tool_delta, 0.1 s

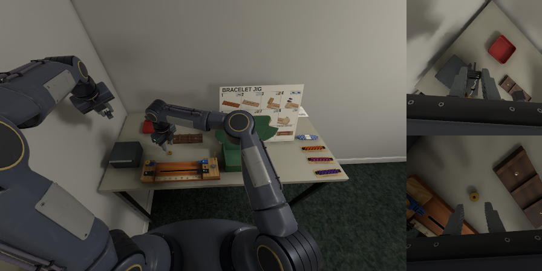R -174 616 450, 0 100 0, 54 0 84, 34. L -379 404 463, -14 92 37, 77 -14 63, 23. Base. Head -3 50. Camera 689, 0 77 64, 100 0 0

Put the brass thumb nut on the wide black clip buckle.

R501500524 L500500500500500500477
